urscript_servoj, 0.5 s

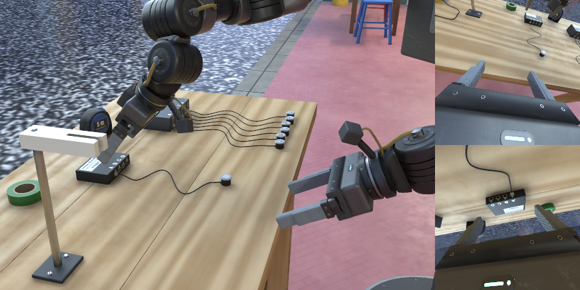R joints 81 9 -76 37 -74 -49 152, 765 -269 68, 42 -41 -81, 70 72 0, 110. L joints 87 34 -123 109 7 -29 -90, 599 64 63, 61 -63 -49, -72 -69 -1, 92. Torso joints 698. Camera 1010 584 467, -43 -80 -42, -88 48 -1
servoj([1.4187, 0.1525, -1.3226, 0.6412, -1.2930, -0.8558, 2.6526]) # right
rq_move(0) # right
servoj([1.5105, 0.5903, -2.1493, 1.9021, 0.1198, -0.5089, -1.5735]) # left
rq_move(42) # left
set_torso([0.698])

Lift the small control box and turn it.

servoj([1.4026, 0.1402, -1.3407, 0.5701, -1.2031, -0.8258, 2.5680]) # right
servoj([1.5116, 0.5891, -2.1493, 1.9005, 0.1169, -0.5069, -1.5682]) # left
